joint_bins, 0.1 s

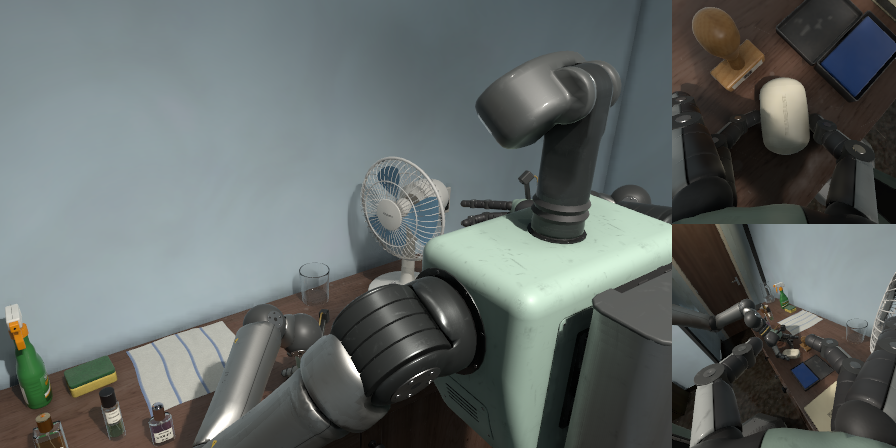R joints -13 40 44 139 -69 29 167, 401 -215 334, 44 89 -12, 87 -46 -18, 50, tips 0 -35 145, 23 103 129, 0 33 146, -23 103 129. L joints 25 37 -37 115 -69 -38 164, 495 76 22, 35 -45 -82, -76 -64 3, 52, tips 0 36 145, 23 -99 132, 0 -33 147, -23 -99 132. Torso joints 723. Camera -347 547 841, 78 -45 -43, -51 -86 -2

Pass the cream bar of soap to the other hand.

133 129 116 127 131 122 128 101 128 128 128 128 128 128 128 128 128 128 128 128 129 129 129 132 125 129 132 70 128 126 128 128 130 130 128 130 128 128 130 130 128
